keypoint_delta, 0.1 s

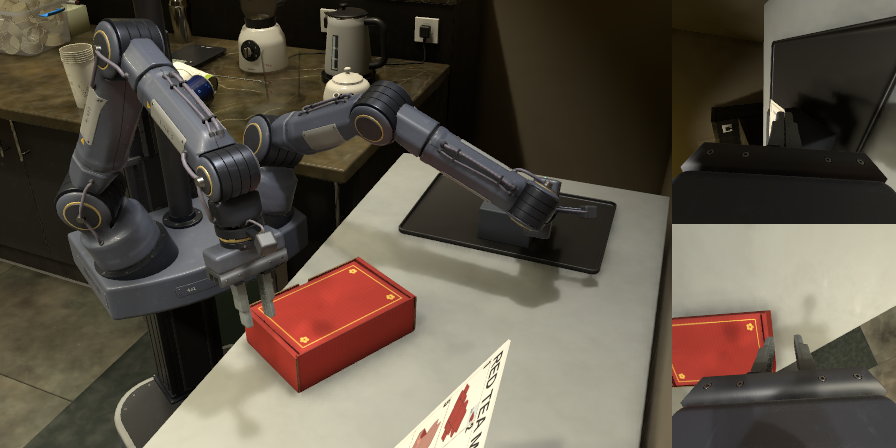R -136 644 823, 10 99 -14, -79 0 -61, 28. L 408 709 1222, 38 49 79, -21 87 -44, 0. Base. Camera 796, -2 51 86, 100 3 0

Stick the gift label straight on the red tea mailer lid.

R500500500 L499495498499503499499503500 B500500500
